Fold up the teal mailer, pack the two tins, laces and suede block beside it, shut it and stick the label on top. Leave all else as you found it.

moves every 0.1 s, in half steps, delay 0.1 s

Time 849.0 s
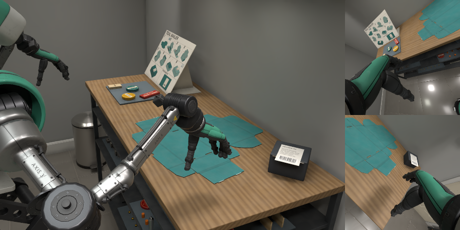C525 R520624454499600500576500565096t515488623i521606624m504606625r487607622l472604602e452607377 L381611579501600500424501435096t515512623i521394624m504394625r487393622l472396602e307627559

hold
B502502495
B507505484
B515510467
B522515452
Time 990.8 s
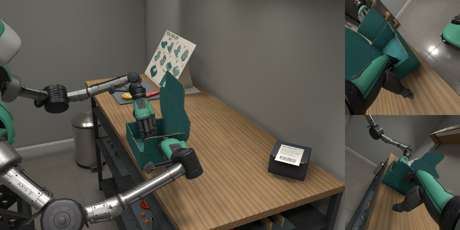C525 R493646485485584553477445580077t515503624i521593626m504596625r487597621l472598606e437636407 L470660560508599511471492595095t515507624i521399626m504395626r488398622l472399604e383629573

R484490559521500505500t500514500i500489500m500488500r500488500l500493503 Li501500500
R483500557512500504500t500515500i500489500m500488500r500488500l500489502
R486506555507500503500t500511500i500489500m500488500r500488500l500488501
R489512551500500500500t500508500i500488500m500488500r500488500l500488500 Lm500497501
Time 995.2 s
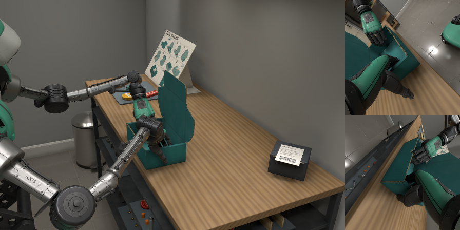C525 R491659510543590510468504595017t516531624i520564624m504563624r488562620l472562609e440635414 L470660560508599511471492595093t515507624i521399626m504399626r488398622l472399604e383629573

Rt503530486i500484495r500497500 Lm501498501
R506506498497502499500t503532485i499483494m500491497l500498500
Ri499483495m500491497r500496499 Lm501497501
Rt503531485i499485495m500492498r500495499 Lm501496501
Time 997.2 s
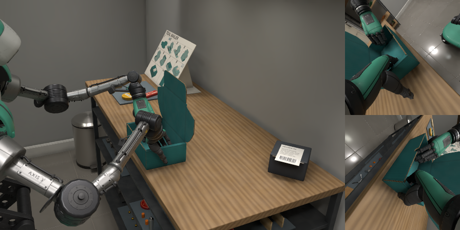C525 R492660509546589500469516594004t515537623i517555623m504556623r488556620l473557608e442633417 L470660561508599511471492595095t515507624i521399626m504397626r488398622l472399604e383629573

Lm501491499
R506498501511500498500t505534482i503485494m501494498 Lm501490499
R506498498525500498500t503528487i503489496m501496499r500497499l500501501
R504498495537498497500t502522490i502492497m500497499r500498500
R504500495541496496500t501519493i500495498m500497499
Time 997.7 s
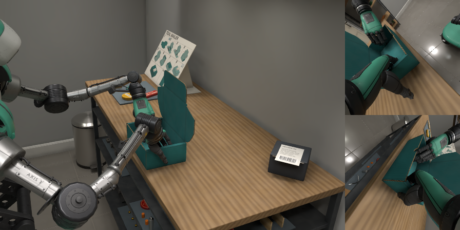C525 R492660509546588507469509595004t516537623i520555623m504557624r487557621l473557608e441634414 L470660561508599511471492595095t515507624i521399626m504396625r488398622l472399604e383629573

R504500495541496496500t501516494i500496499m500497499r501496498l500499500e466522453 Lm500490500
R504500495541496496500t500514495i500497499m500498499r501494498l500497499
R507500496532498498500t500513496i500498500
Rt500513496i500499500m500498499r501494498
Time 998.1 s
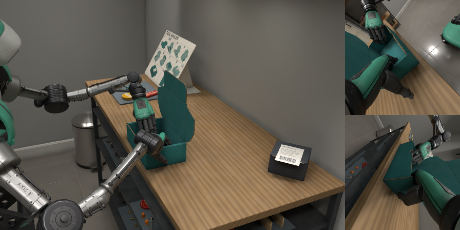C525 R492659508547582533465483592006t515536623i521555624m504558625r487559622l473562610e434639404 L470660561508599511471492595095t515507624i521399626m504396625r488398622l472399604e383629573

R504500499506502498500t500513496i501500500m500499499r501493497l501493498 Li500501499
R503500501i500501500
Rt500513496i500499499m500501500r500494498l501494498 Lm501493500r500499500l500497499
R504506499 L499518498507500500500t500496500i500505500m500503500r500504500l500500501
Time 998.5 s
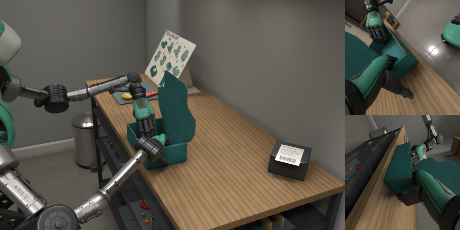C525 R492659508548579539465477591007t515534624i521555624m504557624r487559623l473562610e432640403 L470660561508599511471492595095t515507624i521400625m504394625r488398622l472399604e383629573

R507516500l500495499 L499506496508498494500i500507500m500505500l500502501
R507524500t500512496m500498500l500495499 L498502494509496484500t500496500i500508501
R507532500 L499502496508496476500t500496500i501508501m501506500r500504500l500499500
R504538499t502511497 L498504497508494468500t500496500i501508501m500506501r500504500l500500501
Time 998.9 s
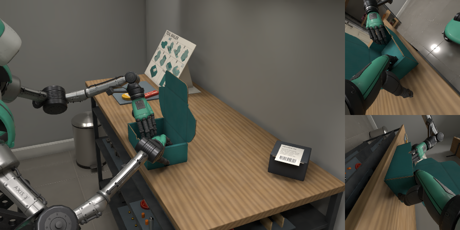C525 R493660508548578539465476591007t513535624i521555623m504558624r487559623l472563610e432641403 L470660560513598513469492595087t515503625i520405625m504398625r488402622l472400604e380632574

R504546499t503511497m500499499r501493497 L499508496505494465500t500496500i500506500m500506500r500504500l500502501
R504552499t504512496r501495498l501496499 L501510494504494466500t500497500i500505500m500505500r500504500
R504556499 L503512498504494466500t500497500i500505500m500505500r500504500l500499500
R504556499r501496499 L503510498504496473500t500497500i500506500m500505500r500504500l500501500
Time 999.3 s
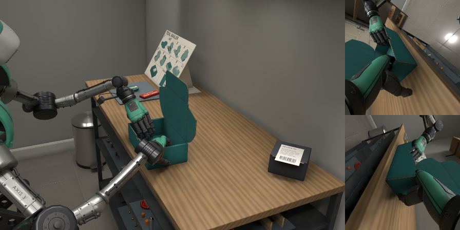C525 R493661509549578539465476591007t512534623i521555623m504557624r487559622l472563610e431641404 L470659559535592516464497593075t515498625i521411625m504405625r488407622l472401605e369639576

Rl500497499 L506508501t500497500i500506500m500505500r500504500l500502501
R506544498 Lt500497500m500505500r500504500l500505502
R506528498 Lt500497500i500506500m500505500r500504500l500505502
R505512497l501498500 L507506503t500497500m500505500r500504500l500505502
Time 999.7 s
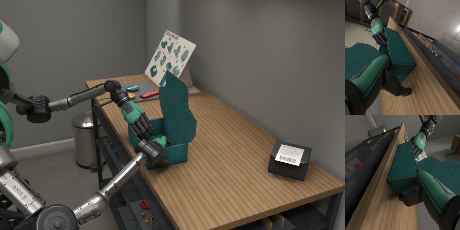C525 R493662509548579538467477591007t511534623i521554623m504557624r487559623l472563609e432641404 L470660558546587518462501592067t515495625i521416625m504411625r488412622l473405607e363642576

R503496498 Lt500497500i500505500m500505500r500504500l500506501
R503492498 Lt500497500i501505500m500505500r500505500
Rt504512497 Lt500497500m500505500r500505500
R499496498t502513496l499497499 Lt500496500m500505500r500505500l499499499
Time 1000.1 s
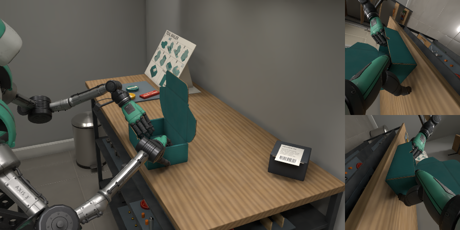C525 R494661508548579538466477591007t513534623i521555623m504557624r487559623l473563610e432641404 L471660558546587518462501593059t515492625i520418625m504417625r488417622l474415610e363643576

Rl498497499 Lt500496500i501505500m500505500r500505500l499497498
Lt500496500m500505500r500505500l499497498
Lt500496500m500505500r500505500l499493498
Lt500496500i501500500m500505500r500506500l499492498
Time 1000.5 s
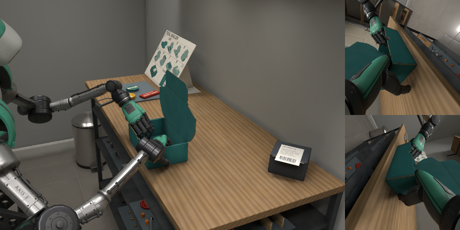C525 R493660508548579538465477591007t513534624i521555623m504557624r487559623l473563610e432640403 L471660558546587518462501593052t515487625i521419625m504423625r488423622l474417611e363642576

R500500500t501513496 Lt500496500m500505500r500506500
Lt500495500m500505500r500506500
Lt500495500m500505500r500506500
Lt500495500m500505500r500506500
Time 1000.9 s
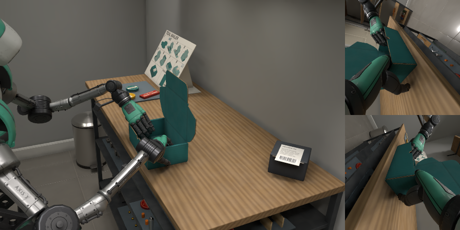C525 R494660508548579538465477591007t513534624i521555623m504557624r487559623l473563609e432640403 L471660558546587518462501592044t515483625i521418625m504429625r488430622l473410609e363642576

Rt501513496 Lt500495500m500505500r500506500
Lt500495500m500505500r500506500
Rt500513496 Lt500495500m500505500r500501499
Rr501495498 Lt500495500m500501500
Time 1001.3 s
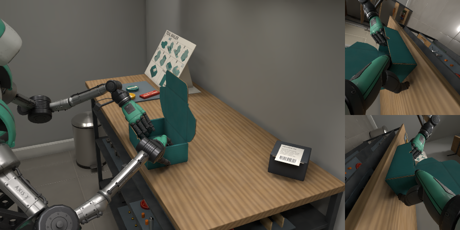C525 R493660508548579538465477591007t513534624i521555623m504557624r487559623l473563609e432640403 L471660558546587518462501592035t515477625i521418625m504435626r488436622l473410609e363642576

Lt500495500i500500501
Lt499495500
Lt499495500r500499500
Lt500496500i501500500
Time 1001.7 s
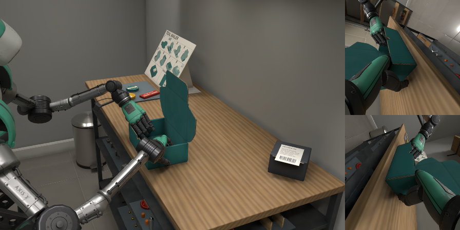C525 R493660508548579538465477591007t512534624i521555623m504557624r488559623l473563609e432640403 L471660558546587518462501593029t515471625i520419625m504436626r488436621l473409609e363642576

Rt500513496 Lt500495500
Rl498498500 Lt500495500
Lt500496500
Rl498497500 Lt500495499
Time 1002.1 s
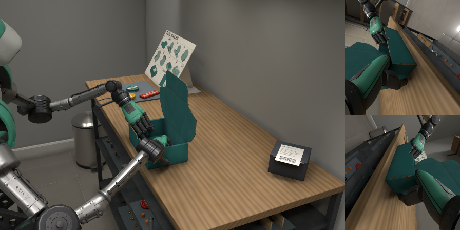C525 R493660508548579538465477591007t512534624i521555623m504557624r488559623l473563610e432640403 L471660558546587518462501593023t515465625i520419625m504436626r488435621l473409609e363642576

Rt499513496 Lt500495499
Rr500496498l499496499 Lt500496500
hold
Rt499512496i500500501 Lt500498500
